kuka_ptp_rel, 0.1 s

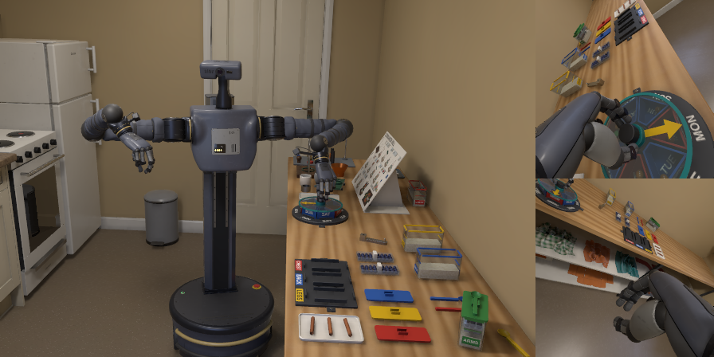R joints 102 79 -80 102 116 -75 -26, 479 -340 234, 2 6 -100, 62 78 6, 15, tips 15 32 124, 23 62 126, 7 62 125, -10 40 66, -22 39 59. L joints 111 92 -114 135 60 -63 51, 423 349 79, 0 0 -100, -100 -2 0, 33, tips 15 -23 124, 24 -71 126, 6 -70 125, -10 -40 66, -21 -39 59. Torso joints 649. Base. Camera 2262 -282 744, -93 21 -29, 21 98 3

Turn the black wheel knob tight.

R: PTP_REL {A1 -0.44, A2 0.28, A3 -0.26, A4 0.36, A5 -0.12, A6 0.64, A7 -0.24}
R: GRIP(15.5)
L: PTP_REL {A1 1.12, A2 -4.06, A3 -2.79, A4 0.51, A5 -2.55, A6 -6.61, A7 13.70}
L: GRIP(32.5)
SET_torso({t1 4.6})
